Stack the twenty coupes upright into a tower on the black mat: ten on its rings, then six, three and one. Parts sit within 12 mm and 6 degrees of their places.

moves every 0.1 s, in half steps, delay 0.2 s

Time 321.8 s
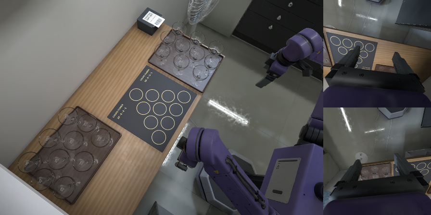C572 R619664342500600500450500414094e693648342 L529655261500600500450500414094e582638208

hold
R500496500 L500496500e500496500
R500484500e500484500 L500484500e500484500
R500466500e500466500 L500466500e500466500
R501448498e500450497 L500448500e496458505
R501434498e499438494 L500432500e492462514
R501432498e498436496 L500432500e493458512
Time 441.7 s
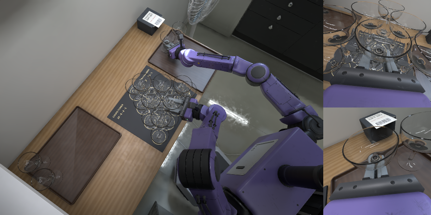C572 R516718424446542573580501559009e616667346 L517691317417542535539500592036e528611247

R510450480 L567466470500496500500
R514438471 L581448466500488500500
R516430465500498500500 L578424459502478501500
R515426456 L568402453502470501500
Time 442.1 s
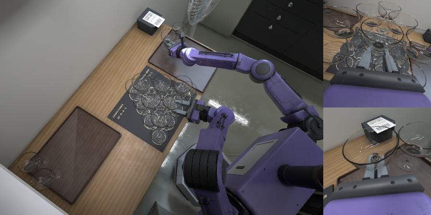C572 R518712422446542573580500559010e619663348 L525688314416542535538500592036e531609247

R514424451500496500500 L535392444500462503500
R511426446500496500500 L490392433499456502500
R509428442500494500500e536438502 L444408428499454502500e516460432
R506430439501492498500 L408432426499452502500
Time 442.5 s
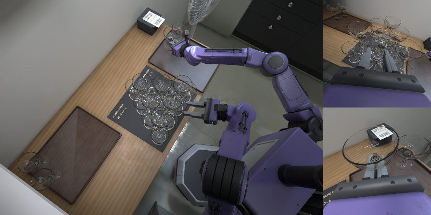C572 R520700415445542572580501561010e626653351 L535672306411541521523500597036e539602242

R502432437501490498500 L384458428500452503500
R501436436498488499500 L373480432500452503500
R498438433498486499500 L368494436500454503500
R497440430500484500500 L367504440499456502500
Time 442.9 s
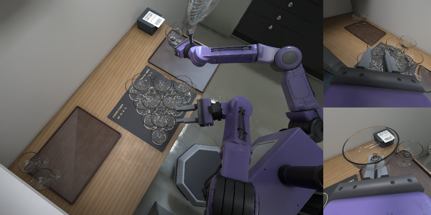C572 R521689405442542570577500564010e632644351 L520661294409541496496500600036e540597232

R494440425500484500500 L368510443499460502500
R492442424500482500500 L368516443499464502500
R489444422500480500500 L368520446500466503500
R484448421500478500500 L368526446499470502500
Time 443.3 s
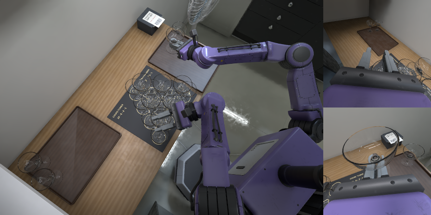C572 R521679394436542564571500570010e637637350 L498662285412540474472500596036e533598228

R483450420500478500500 L368528449500474500500
R481454418500478500500 L367530450500476500500
R480456417500478500500 L367532450502480501500
R478458416500476500500 L369536452500482500500
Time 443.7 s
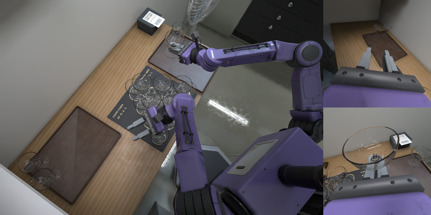C572 R518670381429542556562500578009e640632349 L476666277418540460456500590036e524601227

R476460415500476500500 L370538450500486500500
R476462415500478500500 L369540452500488500500e448540493
R475464414500478500500 L369540452500490500500
R473466412498478499500 L370542453500490500500
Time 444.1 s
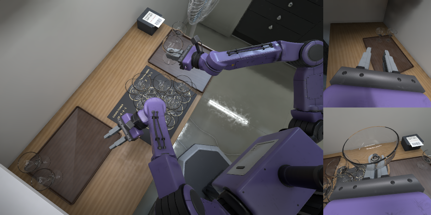C572 R514663367422542546551500586009e640628347 L455672269422540451447500585036e515607225

R470470413500480500500 L372544451501492498500
R470472413499482502500 L373546450501494498500
R470476413500482500500 L372548447503494500500
R469478412500484500500 L374548445
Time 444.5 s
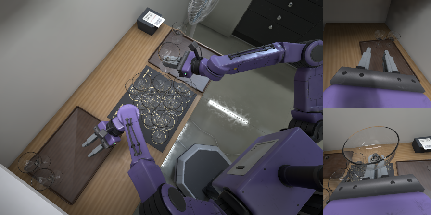C572 R510658352417542537541500591009e638625345 L434679262426541447442501581036e506614225

R468482416500486500500 L379548444500496500500
R470486423500488500500 L388546446500496500500
R473492432500490500500 L406542449
R477500448 L426538455
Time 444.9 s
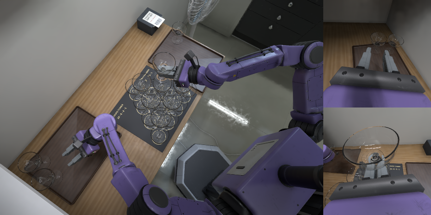C572 R504655338414542529532500595009e633623342 L413687254428542445439500579036e498625223

R482504464499496502500 L449528464500500500500
R489506482 L468520476
R495506494 L482512487
R498504499500498500500
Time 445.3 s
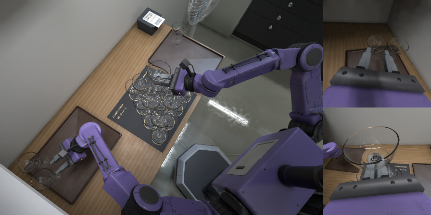C572 R500654330413542526529500596009e628622339 L401693247429542444438500578036e493634223

hold
hold
hold
R496510502 L500532497
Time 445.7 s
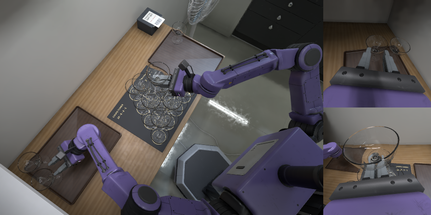C572 R500655329413542525528500596009e627623339 L400694246429542444438500579036e492635222

R489522504 L495566494
R482534507 L479598482
R477538508 L461606468
R478538506 L445594456
R480532503 L438572449
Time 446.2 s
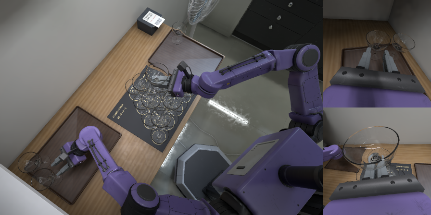C572 R498658330413542525528500596009e626624340 L399702245429542444438500579036e491640223

R489524502 L440546450
R493514502 L450528457
R496508502 L466516469
L477508480
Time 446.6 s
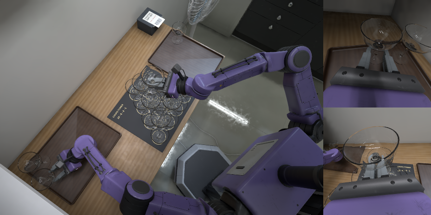C572 R495664331413542525528500596009e622627340 L389716237429542443438501578036e488653224

R500502500 L488502489
hold
hold
R500500500500500500527 L500498500502500501464
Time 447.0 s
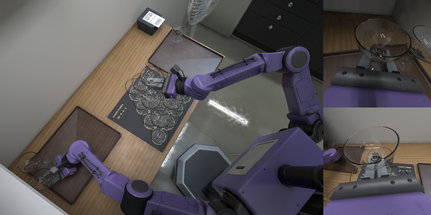C572 R494665331413542525528500596009e622628340 L384718233429542444438500579036e487658224

hold
R500500500
hold
R503500500 L500498500
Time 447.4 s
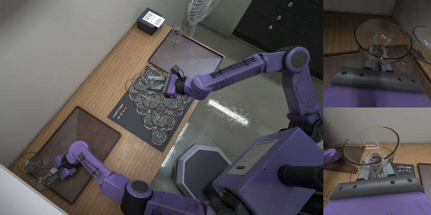C572 R494665331413542525528500596037e621628340 L384718233429542444438500579012e487658224

R510498497 L503490502
R519494494 L505478506
R534486491 L516462515
R552480487 L528446526
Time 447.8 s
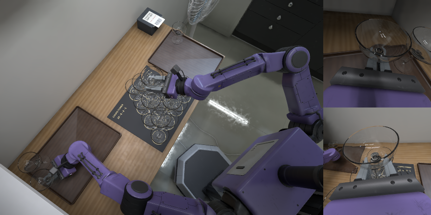C572 R495665331413542525528500596036e622628340 L384718233429542444438500579010e487658224

R570468483500502500500 L549430542500498500500
R584460485500504500500 L563420552
R587452508500508500500 L579416562
R584454535500512500500e582470504 L586416565
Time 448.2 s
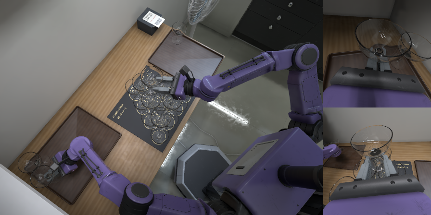C572 R503662328413542526528500596036e628625341 L389709238429542444438499579010e488650223

R573470570500516500500 L593420570498500499500e535418514
R563490592500518500500 L596424569498504499500e538420516
R552510607498522499500 L598430569498508499500
R547522610498524499500 L601434568500510500500
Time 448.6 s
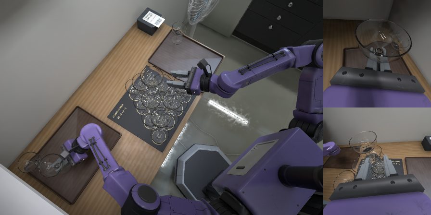C572 R517655334415542532535500594036e641621342 L403695249428542444438499579010e492637223

R542530611500526500500 L603438570500514500500
R539536612500526500500 L606440569500518500500
R534538611501526498500 L606442572498524499500
R534542611500528500500 L609444572498528499500
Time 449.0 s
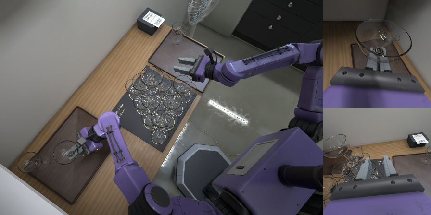C572 R524659353420542542547500588036e650623345 L420685260425542450444499583010e499624224

R533542610500528500500 L610448570500532500500
R533546610500530500500 L612450571500534500500
R531546608500528500500 L613452570500536500500
R531548608500528500500 L614454571500538500500
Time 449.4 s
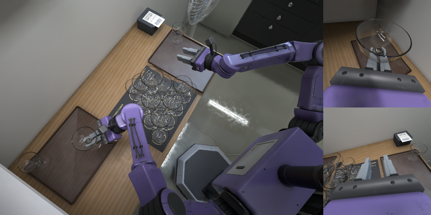C572 R530666371427542554560501580036e652627348 L438676272417542462459500591010e506614222

R531550608500528500500 L617456570500540500500
R531552606501528498500 L617458570500542500500
R529552604503526500500 L620460567498542499500
R528552603502526501500 L621460566498542499500
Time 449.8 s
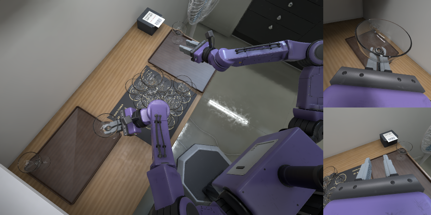C572 R535674389437543565572501569036e652632350 L457668283411542481479500598010e513607219

R528554603500524500500 L624462565498540499500
R526554602500522500500 L625464566500538500500e539476502
R524554595500518500500 L628466563500536500500e538476509
R520550587500516500500 L627468560500532500500e538478513
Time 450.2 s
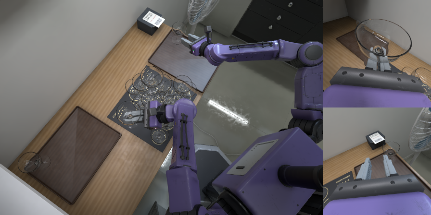C572 R540683407447542574582500558036e649637352 L477662294409542502503500600010e518603217

R514544571500512500500 L622470554501528498500e535482516
R509536554502508501500 L614476545501524498500e526492519
R502526534502504501500 L596482535501518498500e512500521
R500516517 L574490525498514499500
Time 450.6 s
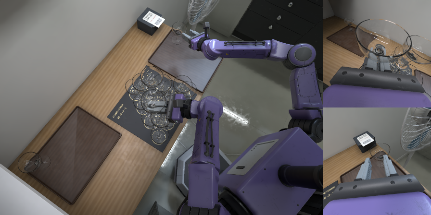C572 R543691421454543578586500550036e645642354 L498656303411542518520500598010e525599219

R497506508500502500500 L544498515
L518504509500506500500
hold
hold
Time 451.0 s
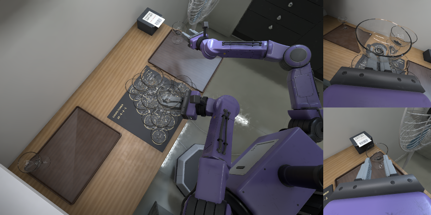C572 R544694425455542579587500549036e643645354 L509655307413542525527500596010e527599222

hold
hold
R502500497 L501500498
R505500494 L505500494 B503500500
R508500489 L508500489 B506500500
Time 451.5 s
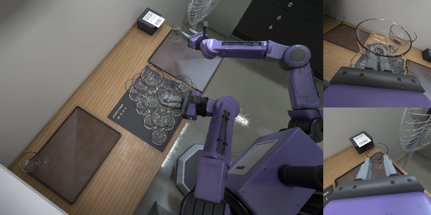C572 R543694425456542579587500549036e643645354 L510655307413542526529500596010e527599222

R514500485 L512498484 B509500500
R516502482 L516500482 B512500500
R521500476 L520500477 B514500501
R522500474 L522500474 B514500501
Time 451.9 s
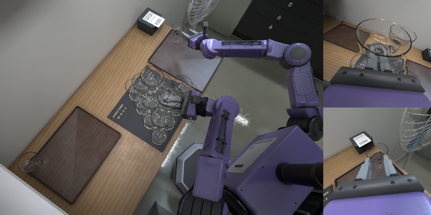C572 R543694425456542579587500549036e643645356 L509655308413542526529500596010e525599223

R522500471 L522500471 B514500501
R522498471 L523498472 B514500500
R521498476 L521498476 B513500500
R517502480 L518498479 B511500500
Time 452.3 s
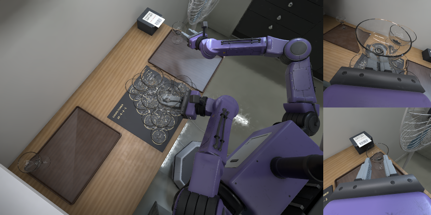C572 R543694425455542579587500549036e644643360 L509655308413542526529500596010e523598225

R514500485 L515500484 B508500500
R508498489 L510500487
R506498492
hold
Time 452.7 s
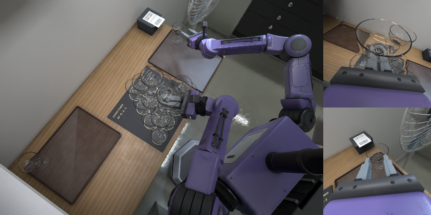C572 R543694425456542579587500549036e644642364 L509655308413542526529500596010e520597226

hold
hold
hold
hold
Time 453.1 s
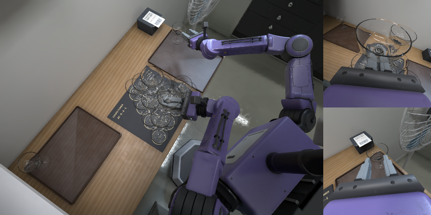C572 R543694424456542579587500549036e645642364 L510655307413542526528500596010e520597226

L501498498
hold
hold
hold
